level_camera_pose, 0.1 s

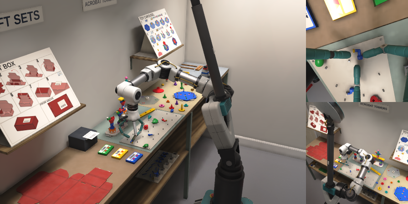R -114 996 1706, -3 100 0, -27 -1 96, 29, tips 0 -21 168, 18 10 167, -18 11 167. Camera 1002, 0 40 91, 100 0 0
R472749676497600500473499596029t500500500i500500500m500500500

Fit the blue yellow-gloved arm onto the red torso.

R472755677497600500473499596029
